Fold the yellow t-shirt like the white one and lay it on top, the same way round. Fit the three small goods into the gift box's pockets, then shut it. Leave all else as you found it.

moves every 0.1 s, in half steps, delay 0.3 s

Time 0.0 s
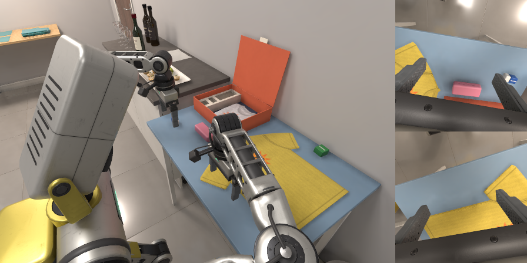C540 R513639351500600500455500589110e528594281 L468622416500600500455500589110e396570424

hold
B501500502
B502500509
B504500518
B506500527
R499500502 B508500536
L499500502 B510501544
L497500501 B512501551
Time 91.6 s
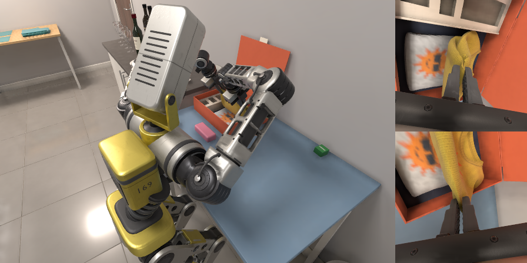C540 R546638459539586532574450544007e546572375 L526638493546586520574450544007e430602493

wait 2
R499500502 L497502501
R497502501497502501500 L495504502498500499500
R493506502 L493506502497500501500
R490510503497500503500 L491508501497500503500
R489512502496498505500 L487512502496500505500
R486514504495500507500 L484516503495500507500
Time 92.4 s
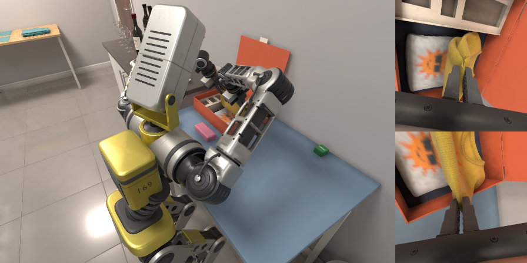C540 R545639460539587530575451544007e545572376 L525639493546587519575451545007e430603493

R484518503497500508500 L484518503497500509500e494498500
R483520500497500508500 L484518503497500509500e492496499
R484520498495500507500 L485518501495500507500
R485518499495500507500 L484520498495500507500
R485520499495500509500 L484522497495500509500
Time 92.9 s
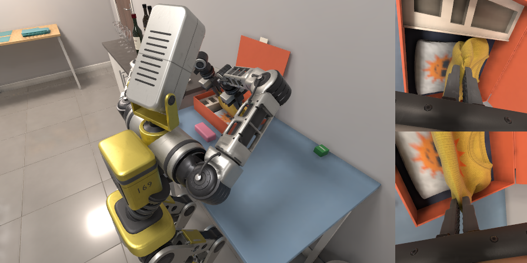C540 R542643460533590528578457546007e545575379 L522643494540590516578457546007e428603493

R487522495495500509500 L487522495495500509500
R487524493495500509500 L487524495495500509500
R487526493495500509500 L486526493495500509500
R486528493494500511500 L486526493494500511500
R486528493494500511500 L486528493494500511500
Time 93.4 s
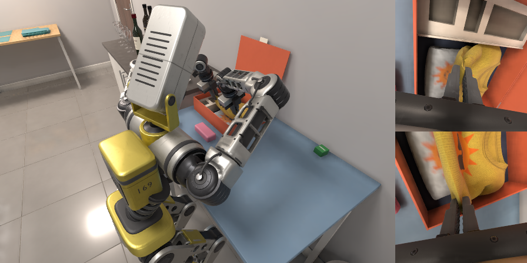C540 R538649459526594523581465548007e546579380 L518649493534593511580465548007e428604493

R487526493495500509500 L487528493495500509500
R489526494495500507500e501508504 L489526494495500507500
R491524495496500505500 L491522495495500507500
R491520495498500506500 L493520495
R493518495498500506500 L493518495499500504500
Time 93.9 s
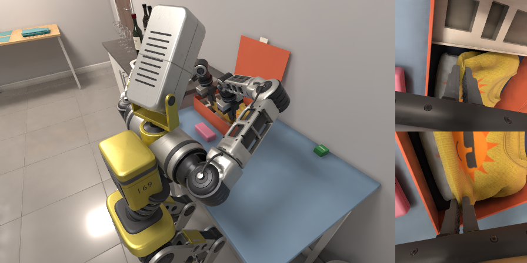C540 R534656457518597518583475549007e547583382 L514656491526596507583474549007e428606493

R495516496 L494516498499500504500
R496514499497500501500 L496514499499500504500
R496512499 L497512497
R498508499499500502500 L499508497
R500506500 L498506499
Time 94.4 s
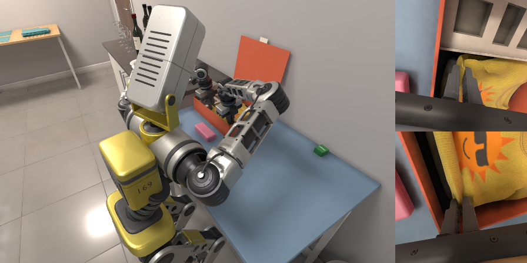C540 R533661457515597517584479550007e548585383 L512661490522597505584478550007e428608493

R500504500 L500504500
hold
hold
hold
R500500500500500500509 L500502500497500501509
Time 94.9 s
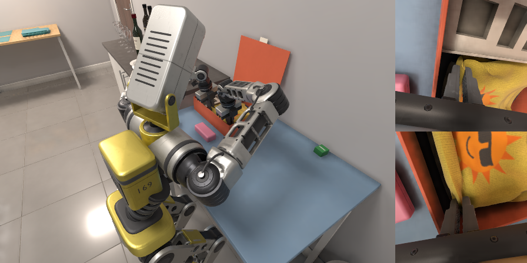C540 R532663456514598516584479550007e548586383 L512662490522597505584479550007e428608494

R502500501500500500514 L502502501497500501514
L502500501
R503500499500500500503 L502498501500500500503
hold
hold
R500496500 L500496500
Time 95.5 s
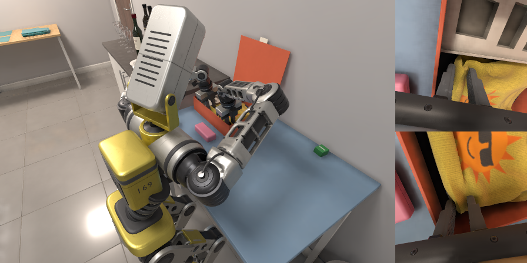C540 R533663456514598516584479550024e548586383 L512663490521598504584480550024e429608494

R498490499499500502500 L498490499499500502500
R498484499499500504500 L499484497499500504500
R498478499498500506503 L499478497498500506503
R498474499498500506500 L498474499496500505500
R498472499496500505503 L498472499496500505503
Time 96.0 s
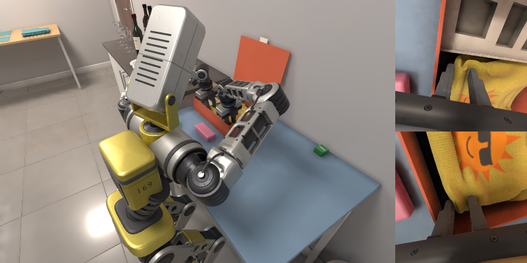C540 R532661456513598516584480550024e549586382 L512661490520598504584481550024e429607494

R500472500496500505500 L500472500498500506500
R500472500496500505504 L500472500498500506503e513482498
R502470501496500505500 L500470500496500505500e511480498
R502466501495500507505 L500466500495500507505
R502464501497500508500 L502464501495500507500
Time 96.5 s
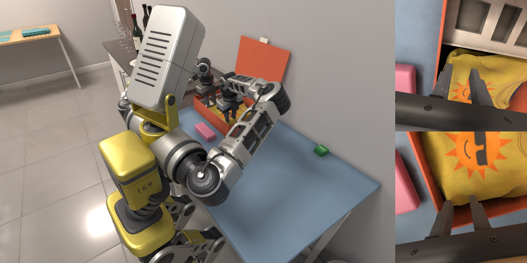C540 R532654456509599513585486551032e549584381 L512654490515599501585486551031e432604493

R502462501497500508506 L504462501495500507507
R501458503495500507500 L502458501495500507500
R501456503495500507507 L501456503495500509507
R502454501495500509500 L503454503497500509500
R504456501495500509500 L504456501497500509500
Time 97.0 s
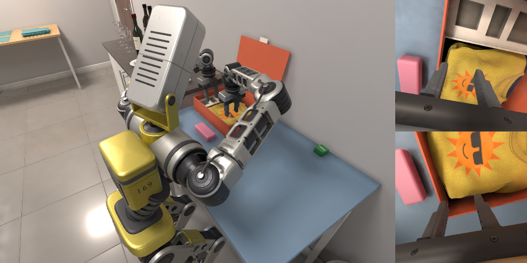C540 R533644456502599510586493551043e548583381 L513644490510599497586493551043e436600493

R502474501 L502472501
R500492500
hold
hold
hold
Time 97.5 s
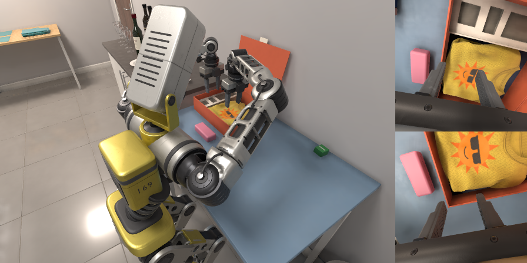C540 R533635456496600506586500551050e547582382 L513634490503600494586500551050e441596492

hold
L502502501
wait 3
R504500501498494499500 L502500505500496500500
R508500501499490497500 L507500511500490500500
R513500500498484495500 L510502519503482499500
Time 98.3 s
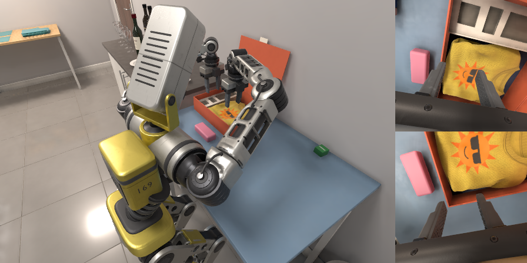C540 R533635457496600506586500551050e547582382 L513635490503600494586500551050e441596492

R519500500498478495503 L515502522505478498503
R523502500496472492500 L518500527505472498500
R528502499496468492500 L521502531505468498500e514490496
R527502501496466492500 L521502531505466498500
R527504501496466492500 L521502531507466498500
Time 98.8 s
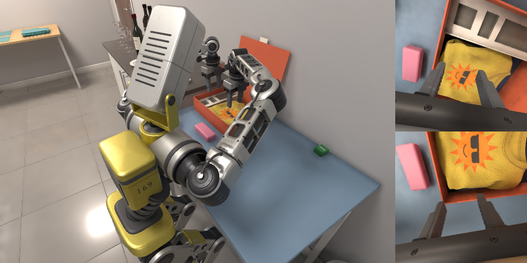C540 R537635457499600504578498563053e546583383 L516635495505600497578498563053e444596491

R525504500497468490500 L519504530507466498500
R525504500497468490503 L520504528507466498503
R525504500495466490500 L518504527505466498500
R525504502494466492500 L519506526505466498500
R525506502496468492500 L517508525507466498500
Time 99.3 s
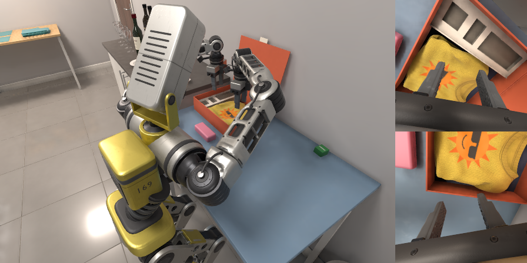C540 R544635457506600502554495584054e546584384 L521636503507600504554493584053e448595490

R525506500497468490500 L515506522507466498500
R525506500497466490500 L515506522508468496500
R525506502496466492503 L514506522508468496503
R524506504496466492500 L512508519505466498500e515496493
R522506504497468490500 L513508517505466498500e520494492
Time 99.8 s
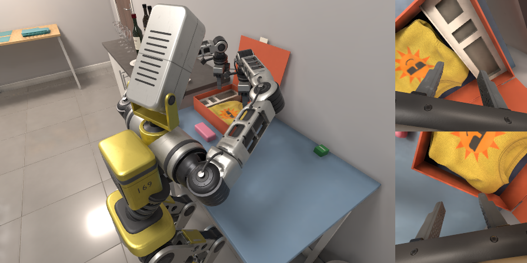C540 R551637457514599501525495597056e546585384 L526637510506599511524487596056e454595489

R523506502497468490500 L511508517507466498500
R523506502496468492500 L510508514507466498500
R523508502496470492500 L511510512505470498500
R522510504498472493500 L511510510505474498500
R520512503499476496500 L509514510506476500500
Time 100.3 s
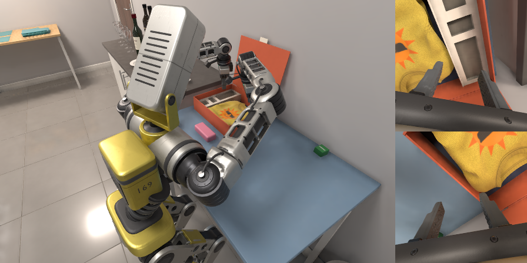C540 R556638458521598503497498600059e547586384 L529639514504598518496482598059e458594487

R520514503501480496500 L507518509506480502500
R520516505501484496500 L507520509504482501500
R520518505501484496500 L507522511504482499500
R518522504501482496500 L506528508504484499500
R518524502501482496500 L506530506504484501500
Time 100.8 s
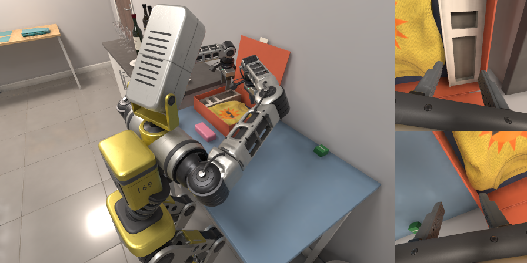C540 R563642459525596508471500596059e551589382 L532643517498597524471477593059e464596485

R518524502501484496500e509506493 L507530505504482501500
R516524503501484498500 L505530504504482501500
R513520505501486498500 L501526504504486499500
R512518502501488498500 L501520503504488499500e510500497
R508512501501492498500 L501516503502492501500
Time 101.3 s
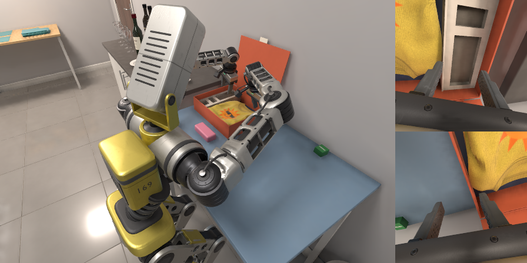C540 R568648459527595513456500590059e553591380 L534651519494596527456473586059e468600484

R506508500501496498500 L502510501502496501500
hold
hold
hold
hold
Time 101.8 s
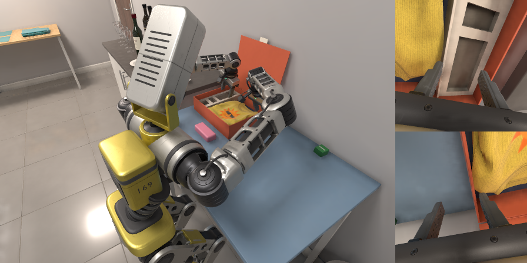C540 R570651460527595515449501586059e555593380 L534655520491595529449471581059e470601483

hold
L500498500
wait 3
R500502500
R500504500500498500500 L500502500
R500508500 L500504500
R501512498 L500506500500498500500
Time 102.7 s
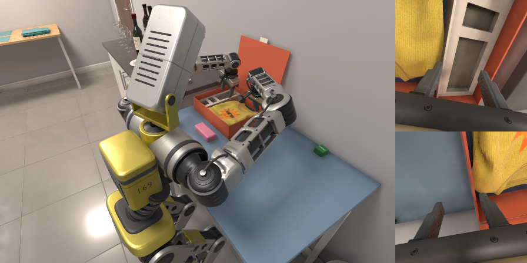C540 R570651460527595515449501586059e555593380 L534655520491595529449471581059e470601483

R501512498 L500506500
R500512500 L500506500
R500512500502500501500 L500506500
R500512500 L500506500
R501510498 L500504500
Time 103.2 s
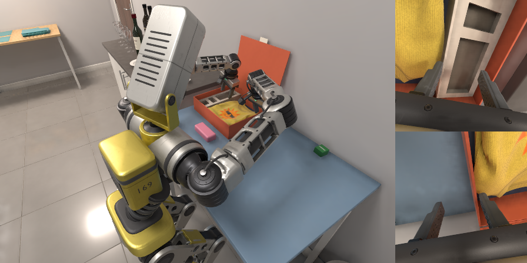C540 R570654460527595516448501586059e555594379 L534656520491595529449471581059e470602483

R501512498 L500506500
R501512498 L500506500
R501512498 L500506500
R500512500 L500506500
R500512500 L500508500
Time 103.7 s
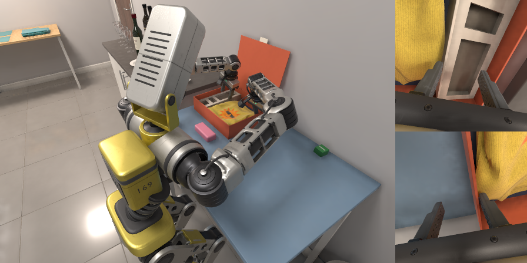C540 R570657460527595516448500586059e556595379 L534658520491595529449471581059e470602483

R500512500 L500508500
R500512500 L500508500
R500510500 L500508500
R500510500 L500508500
R500512500 L500506500
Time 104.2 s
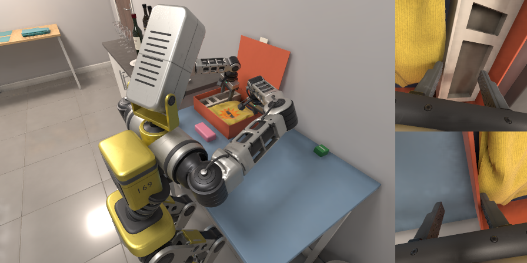C540 R570661459527595516448500586059e556597379 L534660520491595529449471581059e470603484

R500512500 L500506500
R500512500 L500508500
R500512500 L500508500
R500512500 L500508500
R500510500 L500508500
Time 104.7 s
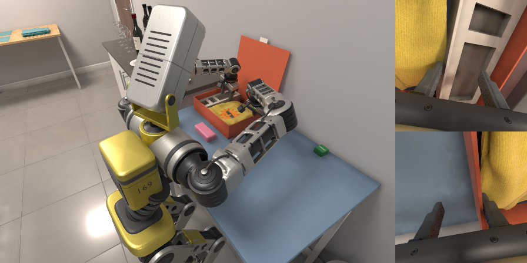C540 R570664459527595516448500586059e557598379 L534662520491595529449471581059e470604484

R500510500 L500510500
R500512500 L500510500
R500512500 L500510500
R500510500 L500508500
R500506500
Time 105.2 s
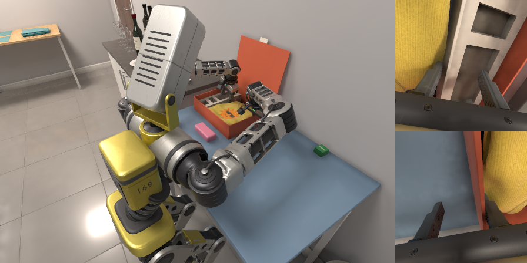C540 R570667459527595516448500586059e557600380 L534664520491595529449471581059e470605484

R499504502
R498502506 L503500497
R495500509 L505500493
R492498510 L505500491
R492498510 L505498491499500502503
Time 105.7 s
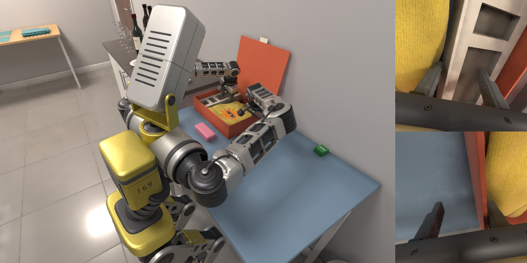C540 R570668460527595516448500586059e557601380 L534665520491595529449471581059e470606484

R494498511 L505498491498500499503
R494498511 L508500490498500499505
R492498512 L508500488
R500500500500500500500 L500500500500500500504
R501502498501500503503 L500504500498502499500
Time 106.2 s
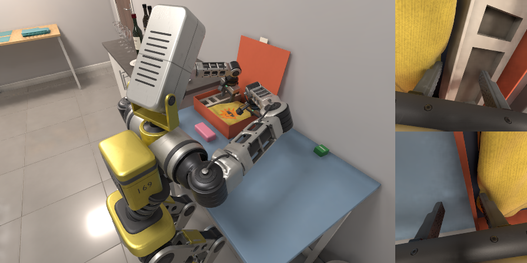C540 R569668462527595515448501586058e555601382 L535665519490595529448470580063e471606483

R497502501
hold
L503504497
hold
hold
R497500503502498501500 L504504495
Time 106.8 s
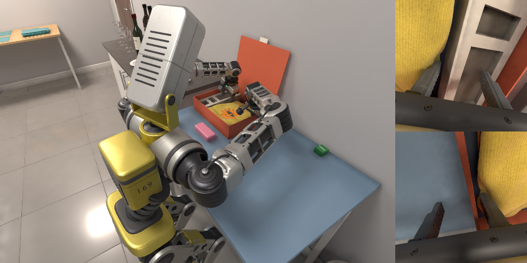C540 R569668461527595515449501586060e555601382 L534665519490595529448470580066e471606483

hold
R497496503 L504502495499502497500
R497494503 L504500495
R495492502 L504496495496502499500
R495492502 L506496494496502499503
L506496496
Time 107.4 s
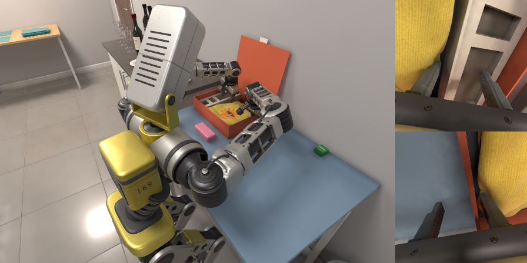C540 R569667461527595516448500585060e555601382 L534665519491595529449470581066e470606484

R497498503502500501500 L504498495
R497500503 L504498495
R496500505 L504498495498500499504
R495500507 L504500495
R495500509 L504502495
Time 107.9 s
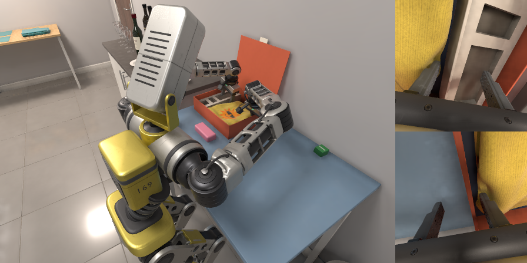C540 R569666462527595517448500586060e555600382 L535664518491596528449471581068e471606483

R495502509 L505500493
R495502509 L505500493
R495502509 L505500493500500500504
R494502511 L503500492
R494502511 L503500492
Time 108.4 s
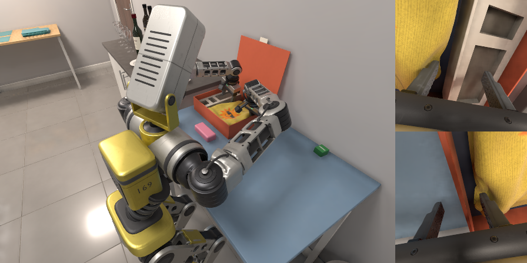C540 R567666464526595517448499585060e554601383 L536664517491596527449472581072e471606483

R494502511 L504500495
R497500509 L504500495
R497500508
R498502506 L501502498500500500503
hold
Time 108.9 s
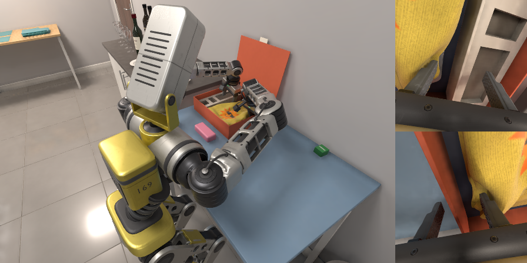C540 R566666466526595517448499586060e551602386 L537663515492596527449472582076e472605483

hold
hold
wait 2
L500500500
hold
R502500501 L499498502502500501500
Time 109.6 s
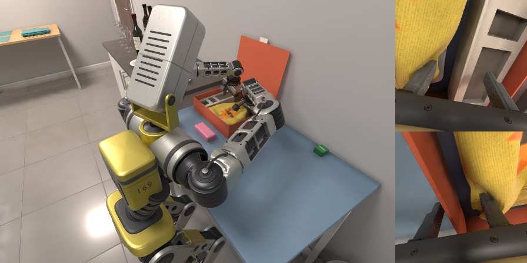C540 R566666467526595517448499585060e551602386 L537663514491596527449472581079e472605483

R503498499 L499496504
R503494497 L498492506
R504492495498502499500 L495490507502500501497
R506490494 L495488509
R507488492 L495486509
R508484488 L494484511500500500497
R508480484 L493482513500500500494
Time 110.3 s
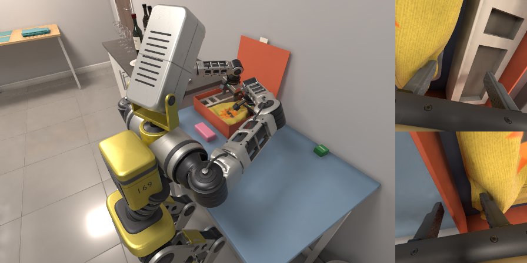C540 R566664466527595516449500586060e551601386 L536662516491595529449471581076e471604483

R508478484 L494478511
R509474486499500502503 L495476507498500499500
R505472485 L496476501495502496500
R502470484 L495474496494502492500
R495468483 L493470491493502491500
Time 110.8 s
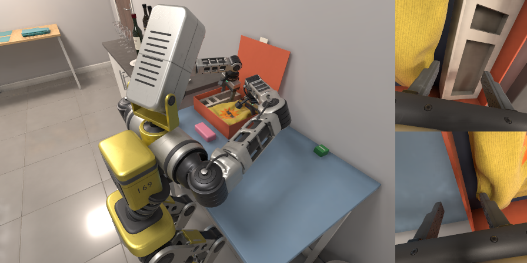C540 R568659463527595516449500586060e554597382 L535656518491595529449471581070e470602483

R493466483500500500503 L491468488491500490500
R490464481 L486468486491500490500
R486462480 L483464483491502490500e464480513
R482458479 L482462479491502490500
R480458478500500500503 L483462477493500491500
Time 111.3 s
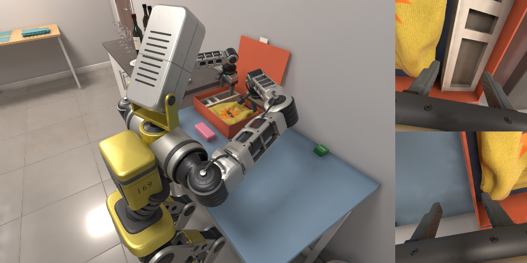C540 R568651458526595516449500586066e556591377 L533649517499598522448480583070e463599486

R481462481 L484466479494500494500
R484468486 L485470482493502495500
R489478490 L490480486495502496500
R492486493 L493488489497500497500
R497492497 L498494495
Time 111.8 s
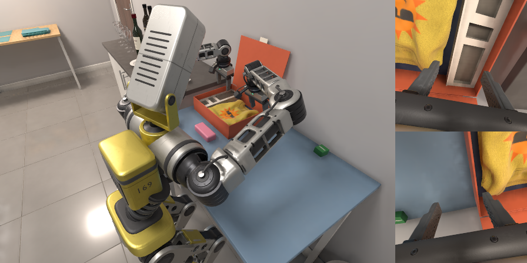C540 R563640453526595516449500586069e557584372 L528639511507599515448490585070e454595489

hold
hold
L500500500
L499500497
R506502496 L496500492500504500500
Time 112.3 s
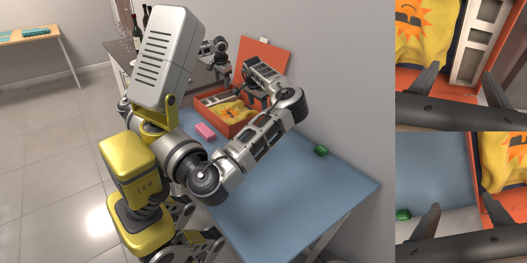C540 R562637452526595516449500586069e557583371 L527637509508599513448493585070e453595489

R514502490500502500500 L493500483500510500500
R527500484 L488500473498516499500
R535500478500502500497 L484500462498520499500
R543502473500504500497 L478500454498526499500
R547504470 L478500448498530499500e466498505
R549506469500504500500 L477502445498530499500e465498504
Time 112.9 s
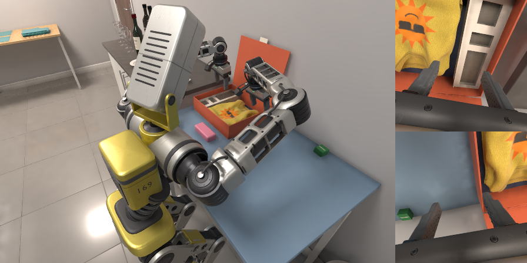C540 R566637449526595516449500586069e559583368 L525637505510599512456494590070e448595490

R549506469500504500500 L476504447496530499500
R549506470500504500500 L477502450496532499500
R545506474500504500497 L479504450496532499500
R545508474 L479504452498532499500
R543508473500504500500e510502478 L480504455498530499500
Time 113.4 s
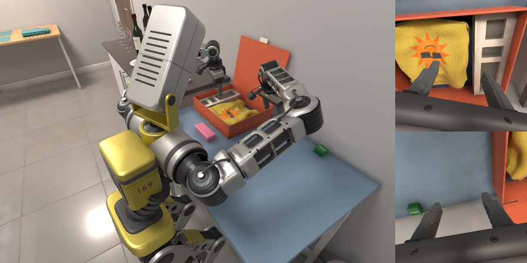C540 R579638441527595515452499588066e565585360 L519637491514599507482496598070e440596492

R543508475 L482504455496530499500
R543508475500504500500 L481504457496532499500
R541510474498504499500 L482504460498532499500
R538510475499504497500 L484506462498530499503
R537510479501504498500 L485506465498530499500
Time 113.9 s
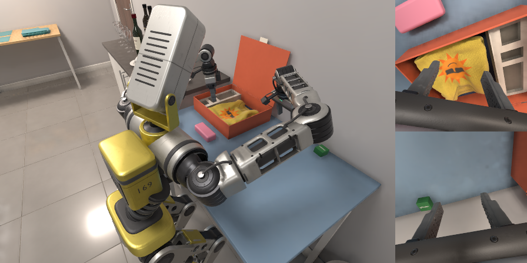C540 R590640434527595514455499589063e568587354 L513638478517599501511498599070e435598492

R537512479500504500497 L484506467496532499500e487500500
R537512479500504500500 L485506469496532499500
R534512480500504500500 L487506470498530499500
R532512482 L488506473498528499500
R532512482500502500500 L490508475498528499500
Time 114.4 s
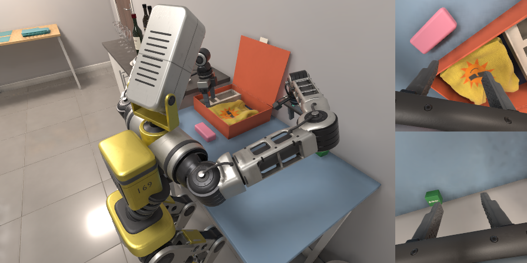C540 R601643428528595513459500591063e570589350 L509639469517598494540499592073e431599493

R531514483 L489512477498524499500
R531518483 L491514478498520499500
R529520485 L490518480498518499500
R529520485 L490522480500518500500
R527522484 L491526482500516500500
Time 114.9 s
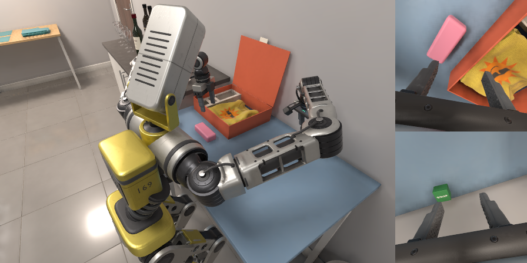C540 R610647423528595512461500592060e571592347 L506642462515598488561500579073e431601493

R526524486 L493528483500516500500
R526526488 L493530483498518499500
R524528487 L493532485498518499500
R524526487 L492534487500518500500
R521526488 L494534487500518500500
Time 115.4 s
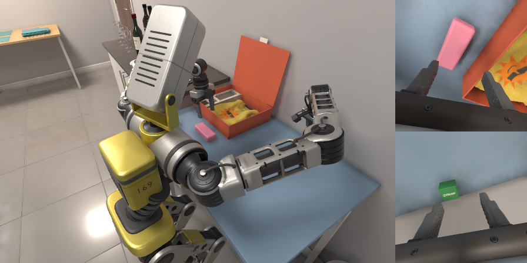C540 R617653419528595512460500592060e573597346 L504648456514598485574500568073e431604493

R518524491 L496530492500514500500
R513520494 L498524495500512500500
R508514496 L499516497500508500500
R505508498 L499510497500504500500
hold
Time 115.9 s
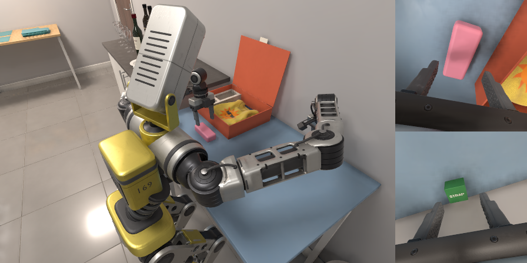C540 R623660416528595512461500592060e574600345 L502657453511598483583500556073e431608494

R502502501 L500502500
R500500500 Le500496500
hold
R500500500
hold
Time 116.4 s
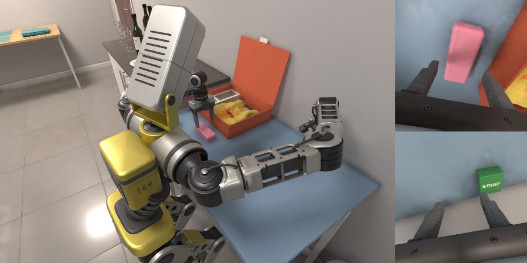C540 R624662415528595512460500592060e574601346 L502659453511598483585500553073e431608494

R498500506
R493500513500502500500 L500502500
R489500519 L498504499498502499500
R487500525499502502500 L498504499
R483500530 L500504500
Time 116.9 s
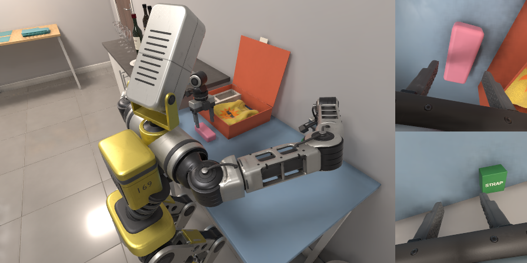C540 R623662416528595512461500592060e573601347 L502659453511598483585500553073e431608494

R482502532499502502500 L500506500
R485504531 L498508499
R486504529499502502497 L498508499501502498497
R488502523499502502497 L500510500
R489502519499502502500 L500510500
